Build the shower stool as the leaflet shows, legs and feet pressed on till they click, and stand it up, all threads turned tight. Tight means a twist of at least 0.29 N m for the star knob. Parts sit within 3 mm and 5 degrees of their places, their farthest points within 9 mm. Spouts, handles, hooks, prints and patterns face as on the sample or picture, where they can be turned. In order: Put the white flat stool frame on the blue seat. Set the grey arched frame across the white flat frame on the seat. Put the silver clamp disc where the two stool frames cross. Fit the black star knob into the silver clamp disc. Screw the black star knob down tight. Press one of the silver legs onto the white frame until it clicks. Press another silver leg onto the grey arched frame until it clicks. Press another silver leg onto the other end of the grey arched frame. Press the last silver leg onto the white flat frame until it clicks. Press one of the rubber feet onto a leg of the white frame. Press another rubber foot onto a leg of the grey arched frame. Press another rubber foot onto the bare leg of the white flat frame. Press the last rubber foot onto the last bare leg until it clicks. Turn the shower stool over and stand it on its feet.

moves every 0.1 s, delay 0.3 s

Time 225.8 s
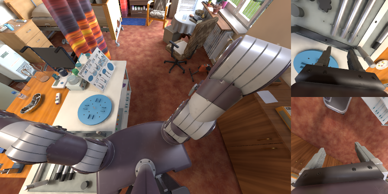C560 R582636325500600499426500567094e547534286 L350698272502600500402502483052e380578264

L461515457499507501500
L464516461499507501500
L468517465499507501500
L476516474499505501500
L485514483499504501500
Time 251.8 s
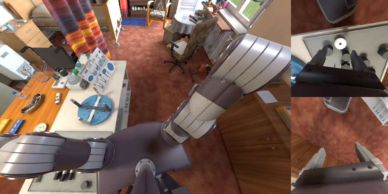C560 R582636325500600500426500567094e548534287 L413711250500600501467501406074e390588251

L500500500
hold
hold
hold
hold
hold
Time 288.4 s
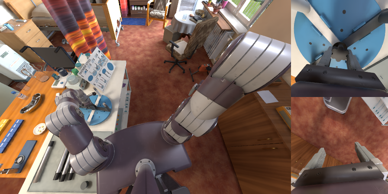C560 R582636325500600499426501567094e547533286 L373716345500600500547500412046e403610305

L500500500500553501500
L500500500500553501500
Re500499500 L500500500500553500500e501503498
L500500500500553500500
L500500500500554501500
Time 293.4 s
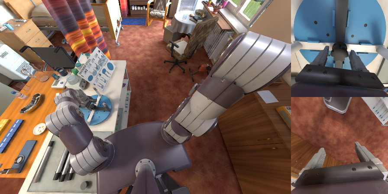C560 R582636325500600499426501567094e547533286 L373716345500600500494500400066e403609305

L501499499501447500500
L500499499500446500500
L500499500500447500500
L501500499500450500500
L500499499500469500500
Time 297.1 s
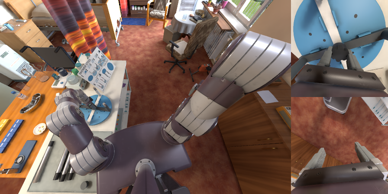C560 R582636325500600499426501567094e548533286 L373716345500600500435501576046e403610305

L500499499500553500500
L500499499500553500500
L500499499500550500500
L501499499500530500500
L501499499500511500500
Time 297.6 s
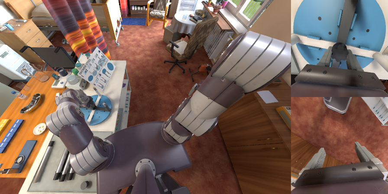C560 R582636325500600499426501567094e548533286 L373716345500600500519500598046e403610305

hold
hold
L500499499500500500520
hold
hold
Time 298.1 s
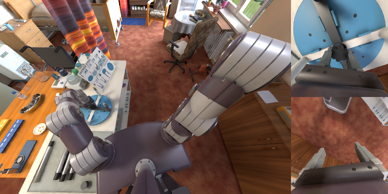C560 R582636325500600499426501567094e548533286 L373716345500600500563500578046e403610305

hold
L501499500500496500500
L501499500500477500500
L500499499500458500500
L500500499500449500500
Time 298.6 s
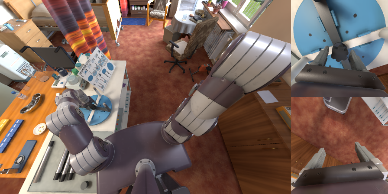C560 R582636325500600499426501567094e548533286 L373716345500600500562500578066e403610305

L501500499501447500500
L501499499501447500500
L500499499500446500500
L500499499500447500500e501502499
L500499499500448500500
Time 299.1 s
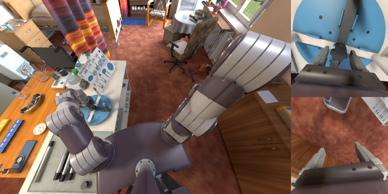C560 R582636325500600499426501567094e548533286 L373717345500600500495500600066e403610305

L500499499500447500500
L500499499500447499500
L501499499501446500500
L501499499500447500500
L500499499500447500500
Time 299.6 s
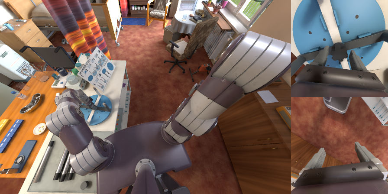C560 R582636325500600499426501567094e548533286 L373716345500600500413500549066e403610305

L500499500500447500500
L500499500501447500500
L500499499501446500500e501502498
L500499499500447500500
L500499499500447499500
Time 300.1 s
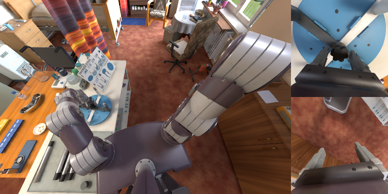C560 R582636325500600499426501567094e548533286 L373716345500600500418500443066e403609305

L501499499501448500500
L501499499501448500500
L501499499500447500500
L500499499500447500500
L500499499500447500500
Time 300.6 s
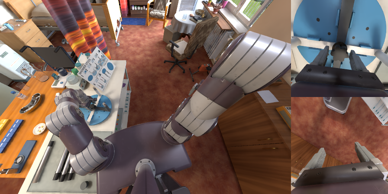C560 R582635325500600499426501567094e547533286 L373716345500600500494500400066e403609305

L500499499501447500500
L500499499501447500500
L500499499500451500500
L500500499500469500500
hold
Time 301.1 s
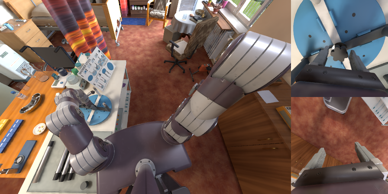C560 R582635325500600499426501567094e547533286 L373716345500600500587500450066e403609305

hold
L501498499500500500460
L501498499500500500460
L500499499500500500460
L500499499500500500490
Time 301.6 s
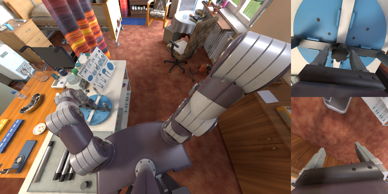C560 R582635325500600499426501567094e547533286 L373716345500600500599500485066e403609305

L500499499500500500490
L500499499500500500490
hold
L500501499
L500503499500504500500
Re500499500 L500503499500522500500e501506498
L500503499500542500500
L500503499500551500500
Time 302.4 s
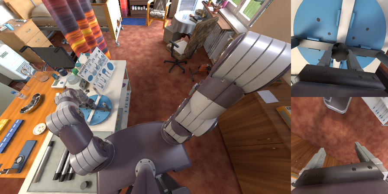C560 R582635325500600499426501567094e547533286 L373716345500600500599500485046e402609306

L500503499500553500500
L500503499500554500500
L500503499500554500500
L500503499500553500500
L500503499500553500500
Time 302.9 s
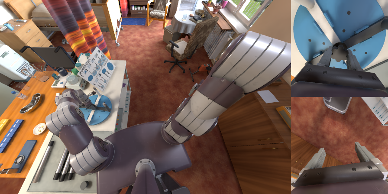C560 R582636325500600499426501567094e547533286 L373716345500600500548500413046e402610305

L500503499500553500500
L500503499500553501500
L500503500500554501500
L500503500500553501500
Re500499500 L500503500500554501500e502505499
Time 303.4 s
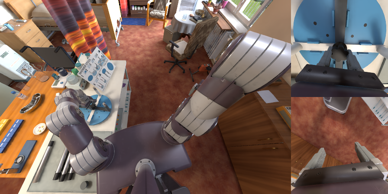C560 R582635325500600499426501567094e547533286 L373716345500600500462500407046e402610306

L500503500500553501500
L500503500500553501500
L500503500500553501500
L500503500500554501500
L500503500500553501500
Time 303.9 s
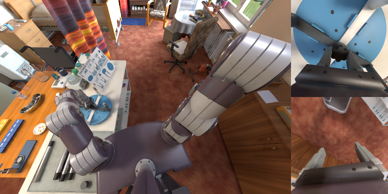C560 R582636325500600500426501567094e547533287 L373716345501600500400501491046e402610305

L500503500500553501500
L500503500500553501500
L500503500500554501500
L500503500500554501500
L500503500501554501500
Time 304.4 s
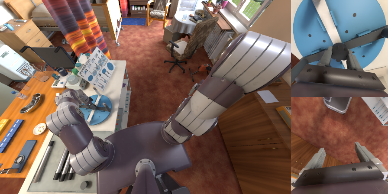C560 R582636325500600500426501567094e547533287 L373716345501600500438501578046e402610306

Re500499500 L500503499501556500500e502504498
L501503499500557500500
L501503499500553500500
L501503499500533500500
L500502499500513500500
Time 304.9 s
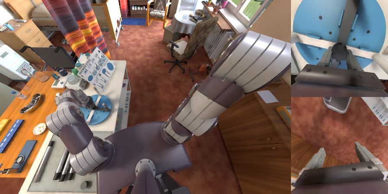C560 R582636325500600499426501567094e547533286 L373717345500600500531500595047e403611305

hold
hold
hold
L501502498500502500521
hold
L500500499500502500500
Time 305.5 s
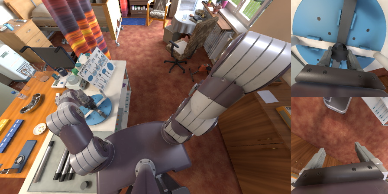C560 R582636325500600499426501567094e547533286 L373717345500600500555500583046e403611305

hold
hold
L501498499
L500494499
L500488499
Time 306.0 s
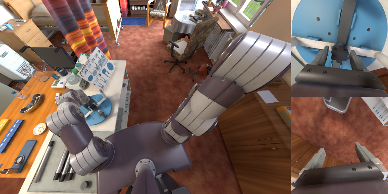C560 R582636325500600499426501567094e548533286 L373717345500600500557500582067e403611305

L498481498500497500500
L495477496500492500500
L490478495500486500483
L485482494501478500500
L481487492501472501500
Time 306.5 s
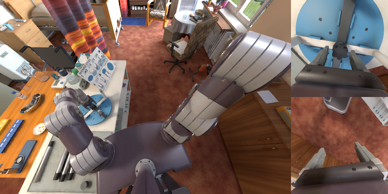C560 R582636325500600499426501567094e548533286 L373713344500600500556500583067e403607304

L479491492501470501500
L478493492501469500500
L478493491501468500500
L478492491501467501500
L478492490501466501500
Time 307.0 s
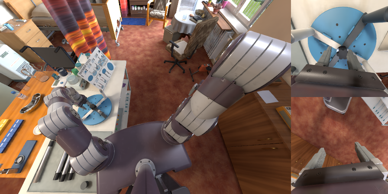C560 R582636325500600499426501567094e548533286 L363704341499600501510499600050e398601300

L478492490502468501500
L478492491502469501500
L478493491502468500500
L478493491502467500500
L480494489502467500500
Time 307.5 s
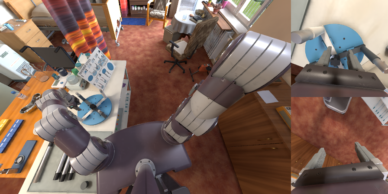C560 R582636325500600499426501567094e548533286 L352701337497600503455496589050e394601297

L481495486502467501500
L484498483502467501500
Re500499500 L486500480502467500500e495502489
L488501479503467500500e496501489
L489502479503468501500e496499488
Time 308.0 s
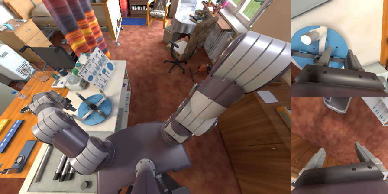C560 R582636325500600499426501567094e548533286 L340698331495600504411494546050e389602293

L489502478502468500500
L489502478502469500500
L489502478503469500500
L490502478503468500500
L490502478503468501500
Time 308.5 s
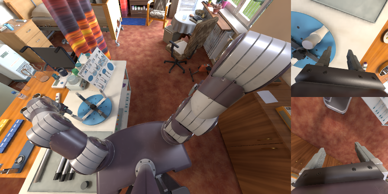C560 R582636325500600499426501567094e548533287 L332699319492600504402493479050e385602286

L490501479503469501500
L490501479503469500500
L489502478504468500500
L489503479504468500500
L490502478504468500500
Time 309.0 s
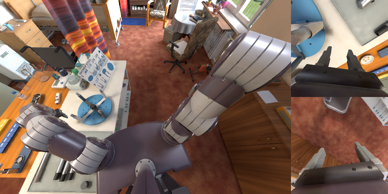C560 R582636325500600499426501567094e548533287 L326701308489599504431495428050e382602280

L489502478504468501500
L489502478504468501500
L489502478504468500500
L490502478504469500500
L489502478504468501500
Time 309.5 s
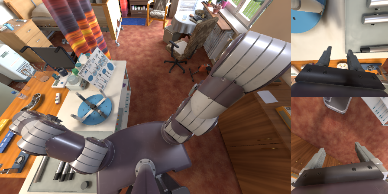C560 R582636325500600499426501567094e548533287 L321703297486599504480501402050e380603275

L489501478504467501500
L489502478505468501500
Re501500500 L489502477505467501500e497509487
L489502478505468501500
L490502478505469501500
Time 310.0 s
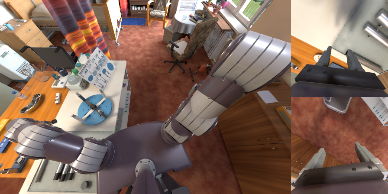C560 R582636325500600499426501567094e548533287 L314704286484599502540509409050e377605269

L489502478505468501500
L489502478505468501500
L489502478505469502500
L490504480505470502500
L492508483504475501500
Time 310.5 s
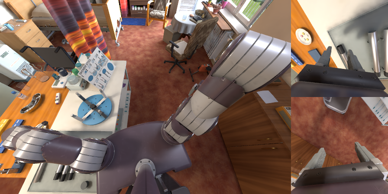C560 R582636325500600500426501567094e548533287 L308706273482598501585516450050e375610262

L494509487503482501500
L497510492502489501500
L499508497
L501504499500499501500
hold
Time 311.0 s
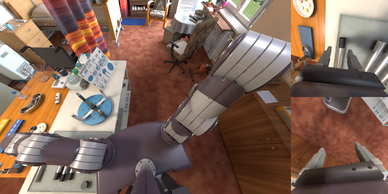C560 R582636325500600500426501567094e548533287 L303711263480598500598520500050e372618257

hold
hold
hold
hold
L501499501
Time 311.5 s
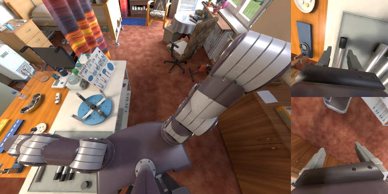C560 R582636325500600500426501567094e548533287 L302713263479598499598521502050e373619257

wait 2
L501498500
hold
L501499500
L501504500
L500509500
L500517501
L500522501500499500500
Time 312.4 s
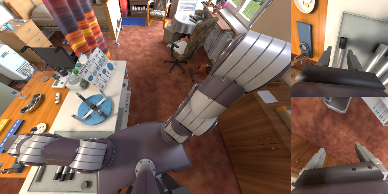C560 R582636325500600500426501567094e548533287 L302713263479598499598521502050e372619257

L501523501
Re500500501 L501521501e500522501
Re500499500 L501517500e500518500
L500511500
L500506500
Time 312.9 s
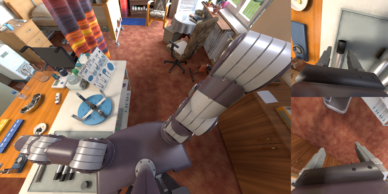C560 R583636325500600500426501567094e548533287 L302724264480598499598520503050e373629257

hold
hold
L501499500500500500460
L501499500500500500460
L501499500500500500468
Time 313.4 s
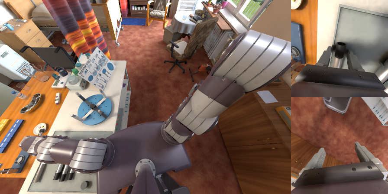C560 R582636325500600500426501567094e548533287 L302729264479598499598521503050e373636257

hold
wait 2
L501498499
L501494499
L501489500
L501481500
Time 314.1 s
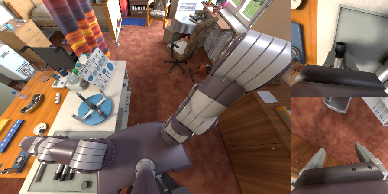C560 R582636325500600500426501567094e548533287 L302729264480598499598520503028e373637257

L502475500
L501475499
L501479500
L501487500
L501493500
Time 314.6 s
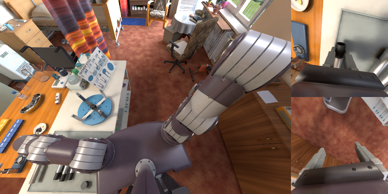C560 R583636325500600500426501567094e548533287 L302720264479598500598521503028e372627257

hold
hold
hold
hold
L502495502499503502500
L503491506499506504500
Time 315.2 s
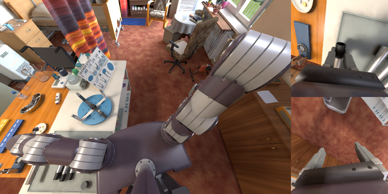C560 R583636325500600500426501567094e548533287 L302716264480598500598520503028e372621257

L506485512499511507500
L508480517498516511500
L511473523497521514500
L513469528496524516500
L513467528495525518500
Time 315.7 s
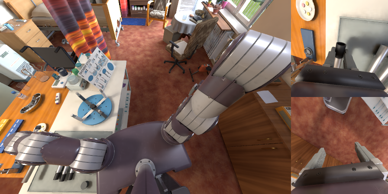C560 R583636325501600500426501567094e549533287 L304711269469595502594531487028e375611259

L512467528494524519500
L511467528494523518500
L512470527494521517500
L512478523496516513500
Re500500500 L507486513497509509500e514496501
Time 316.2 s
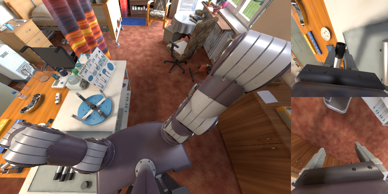C560 R582636325501600499426501567094e548533287 L310694284442580514563555445028e391598263

L503490507497506507500e503491502
Re499501500 L503491506496505507500e502491503
L504490507496506506500e504493503
Re500501500 L504489507497506506500e503493502
Re500500500 L504488508498506507500e502492502
